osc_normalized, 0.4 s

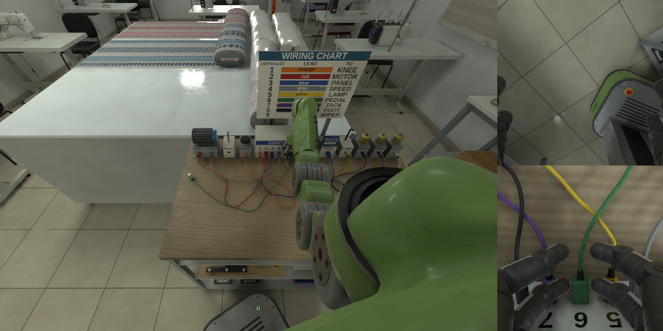R 530 -530 54, -4 2 -100, 48 88 0, 18, tips 18 -17 146, 18 17 146, -18 18 146, -18 -18 147. L 299 499 26, 0 0 -100, 38 -93 0, 126, tips 18 74 147, 18 -74 147, -18 -74 147, -18 74 147. Base. Head -30 50. Camera 100 -39 721, 56 -32 -76, -50 -87 0

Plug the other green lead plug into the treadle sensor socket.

[-0.056, 0.145, 0.161, -0.012, -0.022, 0.041, 0.71, 0.000, 0.000, 0.000, 0.000, 0.000, 0.000, 0.000, -0.011, -0.001, 0.000, 0.007, 0.005, 0.000, 0.000, 0.000, 0.000, 0.000, 0.000, -1.00, 0.000, 0.000, 0.000, 0.000, 0.000, 0.000, 0.000, 0.000, 0.000, 0.000, 0.000, 0.000, 0.000, 0.000, 0.000, 0.000, 0.000]
